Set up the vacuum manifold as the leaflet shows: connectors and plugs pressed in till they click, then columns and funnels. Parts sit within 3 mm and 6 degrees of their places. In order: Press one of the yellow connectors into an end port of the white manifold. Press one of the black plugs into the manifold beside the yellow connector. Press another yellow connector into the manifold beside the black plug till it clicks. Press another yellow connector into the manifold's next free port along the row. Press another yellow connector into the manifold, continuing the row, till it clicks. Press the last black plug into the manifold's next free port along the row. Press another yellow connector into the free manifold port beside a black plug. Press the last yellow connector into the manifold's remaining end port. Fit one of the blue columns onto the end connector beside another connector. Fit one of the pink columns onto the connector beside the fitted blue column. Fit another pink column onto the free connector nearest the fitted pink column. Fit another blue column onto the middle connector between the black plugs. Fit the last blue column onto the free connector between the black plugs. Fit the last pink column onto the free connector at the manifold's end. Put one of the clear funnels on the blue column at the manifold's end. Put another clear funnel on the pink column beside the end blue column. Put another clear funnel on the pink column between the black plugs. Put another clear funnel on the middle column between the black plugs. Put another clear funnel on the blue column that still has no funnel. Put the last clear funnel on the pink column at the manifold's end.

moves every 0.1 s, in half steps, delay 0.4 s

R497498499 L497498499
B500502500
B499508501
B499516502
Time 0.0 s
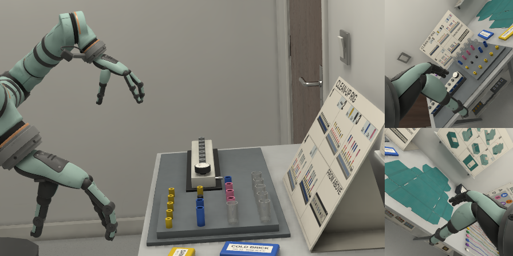C515 R456582442500600500599500488080t513490603i518589604m503590605e372547402 L451579628500600500401500513081t513510603i518411604m503411605e377574667

B499524503
B498532504
B497539505
B497545506
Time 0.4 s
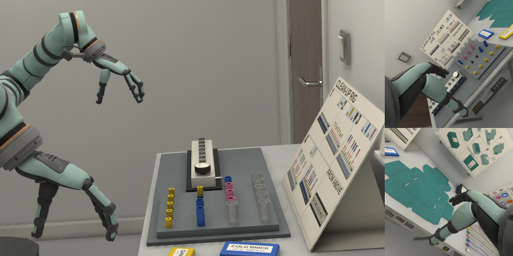C515 R456582443500600500599500488080t513490603i518589604m503590605e372546403 L451579629500600501401500512081t513510603i518411604m503411605e377574669

B496550507
B496555507
B496560508
B495564509
